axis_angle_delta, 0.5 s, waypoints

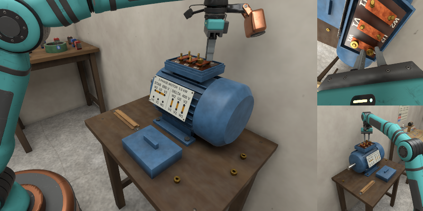R 875 -165 311, 0 0 -100, 59 81 0, 28. Base. Camera 415 -633 489, 41 75 -52, 88 -48 -1

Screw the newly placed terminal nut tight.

position: 0.0 0.1 0.0; rotation: 0.00 -0.01 -1.00 31.4; gripper: 0.0
base: 0.0 0.0 0.0
